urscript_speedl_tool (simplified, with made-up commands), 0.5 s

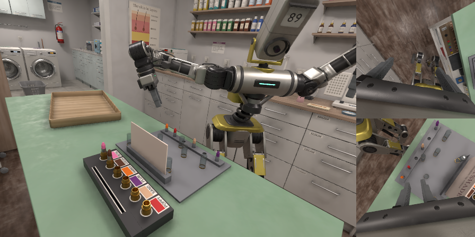R -60 220 705, 40 92 -1, 0 -1 -100, 27. L 644 93 588, 0 100 0, -100 0 -6, 110. Base. Camera 398, 3 37 93, 100 -9 0

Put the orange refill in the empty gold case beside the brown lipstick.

right: speedl(in_tool([0.004, -0.121, 0.148, 0.12, 0.04, -0.25]), a=5)
right: rq_move(192)
left: speedl(in_tool([0.000, 0.000, 0.000, 0.00, 0.00, 0.00]), a=5)
left: rq_move(0)
set_base([0.000, 0.000, 0.000])
